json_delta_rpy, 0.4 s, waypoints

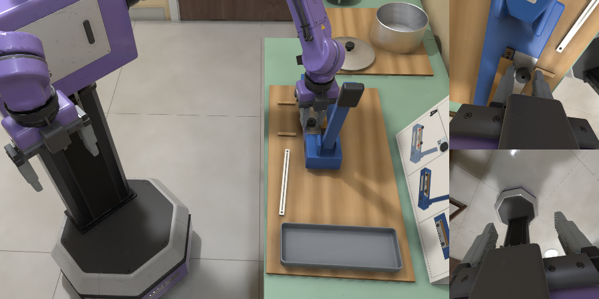R 395 -153 372, 0 0 -100, 0 -100 0, 94. L 463 435 88, 0 0 -100, -56 -83 0, 31. Base. Camera 916 -249 957, -48 41 -78, 67 74 -3

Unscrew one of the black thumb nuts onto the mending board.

{"right": {"position": {"x": 0.1, "y": -0.4, "z": -0.1}}, "left": {"position": {"x": 0.3, "y": 0.6, "z": -0.2}, "rotation": {"roll": 0.1, "pitch": -0.4, "yaw": -65.3}}, "base": {"forward": -0.1, "left": 0.0, "turn_left": 0.0}}
